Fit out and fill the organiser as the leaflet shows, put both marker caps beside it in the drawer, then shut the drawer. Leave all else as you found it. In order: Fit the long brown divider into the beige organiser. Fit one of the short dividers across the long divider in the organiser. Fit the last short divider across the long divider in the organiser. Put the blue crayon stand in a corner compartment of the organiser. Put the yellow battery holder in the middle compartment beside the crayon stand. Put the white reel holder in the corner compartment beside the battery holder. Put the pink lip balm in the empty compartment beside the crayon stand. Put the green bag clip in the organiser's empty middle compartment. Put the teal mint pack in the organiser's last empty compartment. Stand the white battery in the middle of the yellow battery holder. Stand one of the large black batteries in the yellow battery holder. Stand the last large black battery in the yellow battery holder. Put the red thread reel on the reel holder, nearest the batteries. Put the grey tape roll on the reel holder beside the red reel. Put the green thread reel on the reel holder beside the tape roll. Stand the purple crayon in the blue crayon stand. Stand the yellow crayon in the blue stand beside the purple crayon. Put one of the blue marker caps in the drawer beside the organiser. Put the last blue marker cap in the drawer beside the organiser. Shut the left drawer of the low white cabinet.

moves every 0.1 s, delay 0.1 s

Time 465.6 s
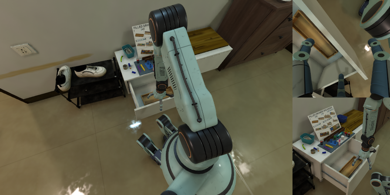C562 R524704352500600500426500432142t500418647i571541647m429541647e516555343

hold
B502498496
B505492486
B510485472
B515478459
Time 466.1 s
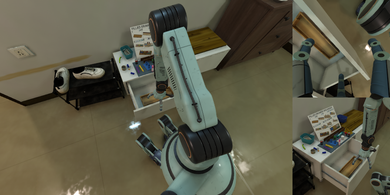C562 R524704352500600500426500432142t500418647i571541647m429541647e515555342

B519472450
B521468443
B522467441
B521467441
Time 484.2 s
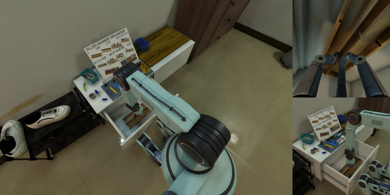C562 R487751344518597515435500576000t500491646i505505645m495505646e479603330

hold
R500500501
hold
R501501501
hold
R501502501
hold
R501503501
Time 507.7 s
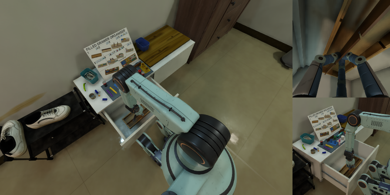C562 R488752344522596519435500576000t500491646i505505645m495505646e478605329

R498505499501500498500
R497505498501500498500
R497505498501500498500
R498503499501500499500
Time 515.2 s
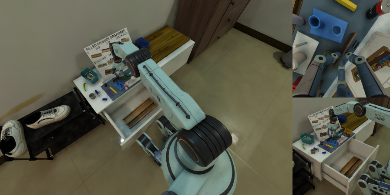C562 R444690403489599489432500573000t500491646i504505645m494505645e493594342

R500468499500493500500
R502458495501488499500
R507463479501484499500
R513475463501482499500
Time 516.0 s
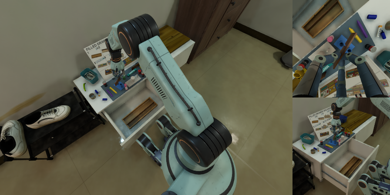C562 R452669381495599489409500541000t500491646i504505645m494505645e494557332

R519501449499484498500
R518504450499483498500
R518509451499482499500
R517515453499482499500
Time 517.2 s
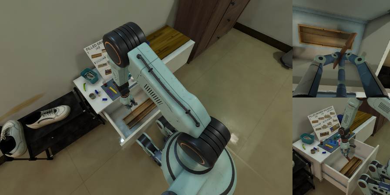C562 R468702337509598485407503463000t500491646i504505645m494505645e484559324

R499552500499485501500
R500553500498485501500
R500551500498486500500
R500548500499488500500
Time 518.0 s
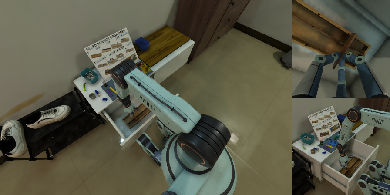C562 R468742337514598484426500432000t500491646i504505645m494505645e478597329

hold
R500500500
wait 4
R500502501
R500503502
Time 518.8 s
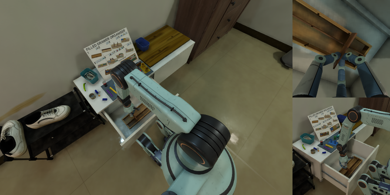C562 R468743337514598485426500432000t500491646i504505645m494505645e478598329

R500504501
R500504500
R500504500
R500504500
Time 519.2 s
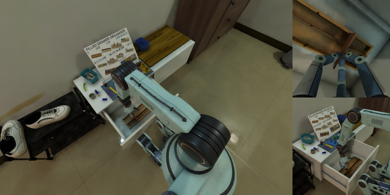C562 R468744337514598484426500432000t500491646i504505645m494505645e478600329

R500505500
R500505500
R501504500
R501503500
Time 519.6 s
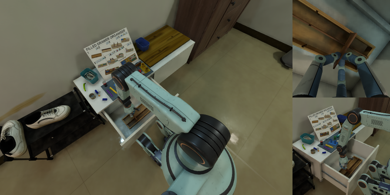C562 R468746337514598484426500432000t500491646i504505645m494505645e478602329

R500503500
R500502500
hold
hold
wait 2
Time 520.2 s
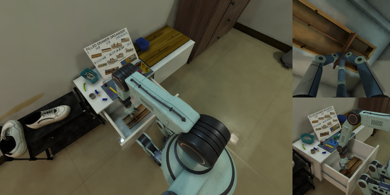C562 R468747337514598484426500432000t500491646i504505645m494505645e478603329

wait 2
R500500501
R500501501
R500502500
R500503500m525484479
R500503500
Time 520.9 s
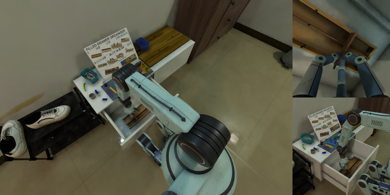C562 R468748337514598484426500432000t500491646i504505645m494505645e478604329

R500503500
hold
hold
hold
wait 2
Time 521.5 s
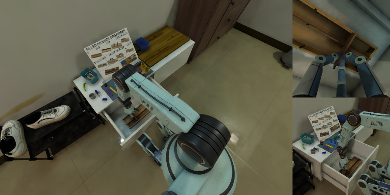C562 R468749337514598484426500432000t500491646i504505645m494505645e478605329

hold
R499500500
R499501500
R499502500
R499503500
R499503501
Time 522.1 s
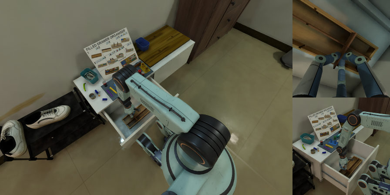C562 R468749337514598484426500432000t500491646i504505646m494505645e478605329

hold
R500503500501500500500
R500505499
R500505499502500500500
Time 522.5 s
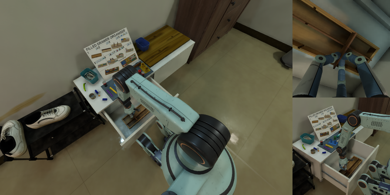C562 R468751337514598485426500432000t500491646i504505645m494505645e478606329

R501504499
R501504499502500501500
R500505499502500501500
R500505499502500500500
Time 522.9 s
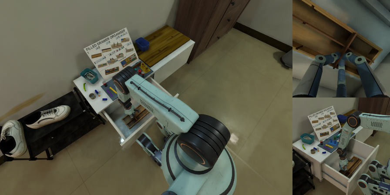C562 R468753337514598488426502432000t500491646i504505645m494505645e478608328

R501504499502500500500
R501503499
hold
R500500500
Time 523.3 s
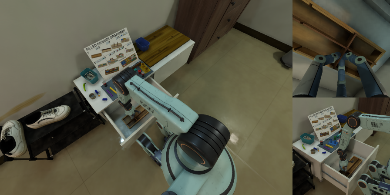C562 R468754337513599490426503432000t500491646i504505645m494505645e477609328

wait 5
Rt500513493i485490489m515491490
R500499500t500501499i498499499m502499499
Rt500498500i502501500m498501500
Rt500497500i503502500m497501500
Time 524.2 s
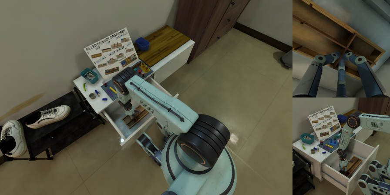C562 R468754337513599490426503432002t500489647i505506646m493506646e477608328

Rm499500499
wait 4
Rm499500500
hold
hold
R500492500500501500500
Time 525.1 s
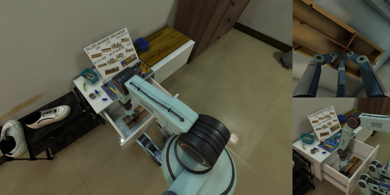C562 R468754337513599490426503432007t500487647i508507646m491507645e477608328

R500482500500502500500
R500468500501505501500
R500456500502509502500i502500500
R501450500502511502500i503500500m499500501
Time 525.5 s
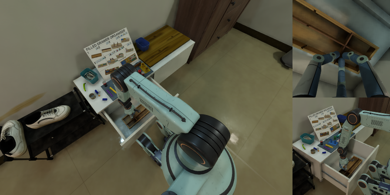C562 R468746337512599490424503435007t500487647i508507646m491507645e477600328

R501448500502512502500t500499500i503500500m498500501
R500448500502513502500i503500500
R500447500502514502500i502500501
R500447500502514502500
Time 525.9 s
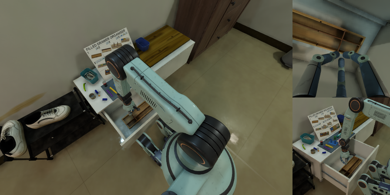C562 R468723337506600493413502450010t500486647i511507646m489506646e479576328

R501447501502513502500
R501447505501514503500m499501501
R501449510501515503500
R503455519501516503500
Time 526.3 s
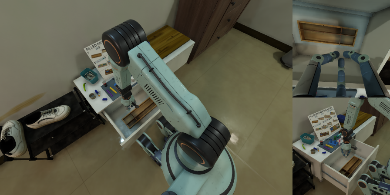C562 R468699338500600496405499470012t500486647i512507647m489507646e486554323

R504459530501518504500
R505467539501518505500
R506475545501518505500
R507483550501517504500
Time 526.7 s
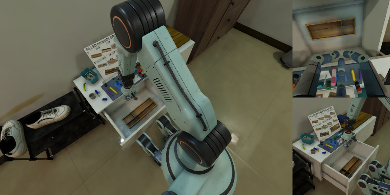C562 R470683347494600498400494492012t500486647i512507647m488507647e496541321

R507489552500516504500
R507494552500515504500
R507497551500514504500
R507499552500513504500
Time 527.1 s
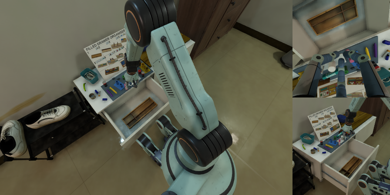C562 R473676372487599501403487520012t500486647i512507647m488507647e503542327

R506500552500513504500
R506500553500513505500
R507500553500513505500
R507501553500513505500
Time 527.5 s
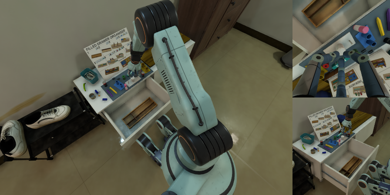C562 R476676395481598503410481539012t500486647i512507647m488507647e507551337

R507501552500513504500
R507501552500513505500
R507503551499513505500
R506506550499514505500
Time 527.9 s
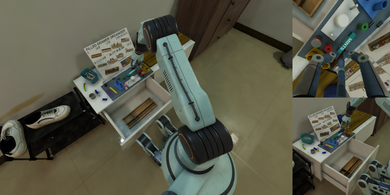C562 R479676418475597506421476556012t500486647i512507647m488507647e512565346

R505510545499513505500
R503515527500509504500
R501517509500505503500
R499511501
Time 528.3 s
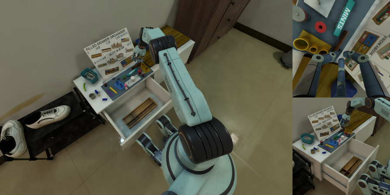C562 R481679435471595508433474569012t500486647i512507647m488507647e518587353

R500504500501500500500
hold
hold
R499500500
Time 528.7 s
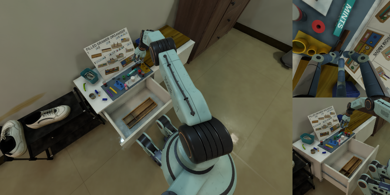C562 R481683436470595509435473571012t500486647i512507647m488507647e518588353

hold
hold
hold
R501507499t500495500i504502500m496502500
R501515498
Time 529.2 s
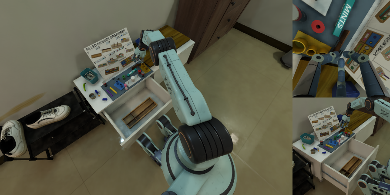C562 R481683436470595509435472571012t500486647i512507647m488507647e518588353

R501517499t500497500
R500515500t500499500
R500509500
hold
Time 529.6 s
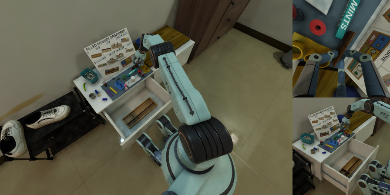C562 R481690436470595509435473571021t500482647i516509647m484509647e518593353

hold
hold
Rt500505500i495497500m505497500
R500501500
Rt500505500i495497500m505497500
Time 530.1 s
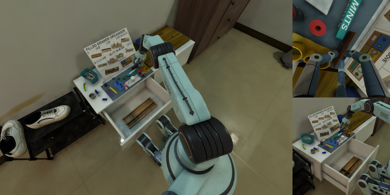C562 R481690436470595509435473571016t500484647i514508647m486508647e518594353

Rt500505500i495497500m505497500
Rt500505500i495497500m505497500
Rt500500499i494497499m505497499
Rt500502499i497498499m502498499
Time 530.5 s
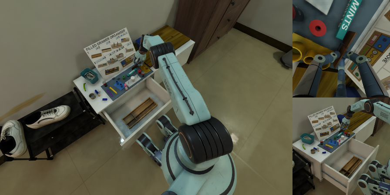C562 R481690436470595509435473571006t500488647i509506648m491506648e518594353

Rt500511494i489492492m511492492
Rt500520489i480487484m520487484
Rt500525484i474483477m526484477
Rt500524485i476484479m525484479
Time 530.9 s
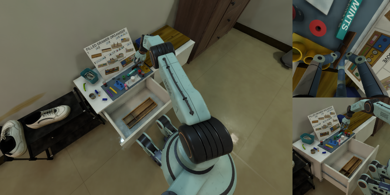C562 R481690436470595509435473571000t500489646i505504646m494504646e518594353

Rt500523486i475484478m526485478
hold
hold
R500492500
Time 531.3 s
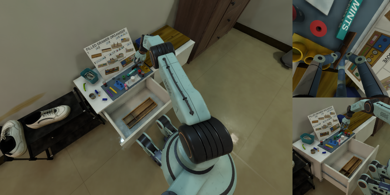C562 R481690436470595509435473571000t500490646i505504646m495504645e518594353

R500482500500498500500
R500468499501494498500
R500459495501490496500
R501463479501486494500
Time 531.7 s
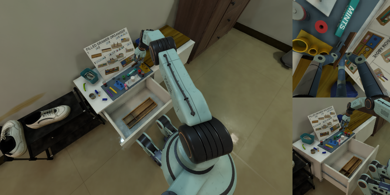C562 R481680435471595509430473566000t500490646i505504645m495504645e517587353

R503475461501483494500
R503483451501483494500
R504490448500484494500
R503496447500485494500
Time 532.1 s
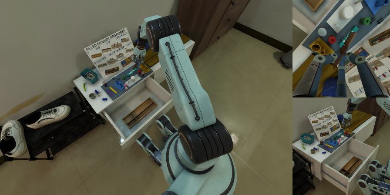C562 R482669419478597505415478547000t500490646i505504645m495504645e514564346

R504498446500485495500
R504499446499485495500
R503501447499486495500
R503504447498486495500
